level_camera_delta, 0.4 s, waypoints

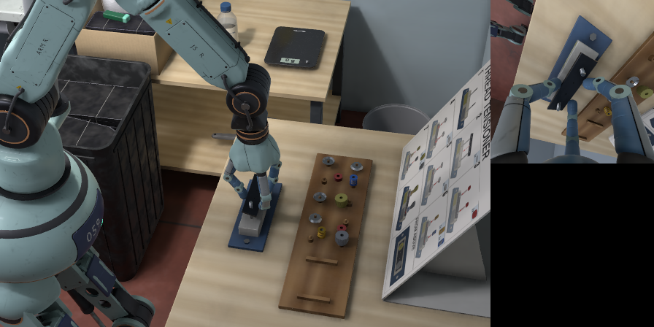R -21 1117 1144, 4 100 -1, 97 -4 -23, 39, tips 0 -28 147, 24 14 147, -24 14 147. Base. Camera 1182, -3 67 74, 100 4 0

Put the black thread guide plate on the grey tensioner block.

R500507500500500501497t500503499i500500500m500500500 B500500500
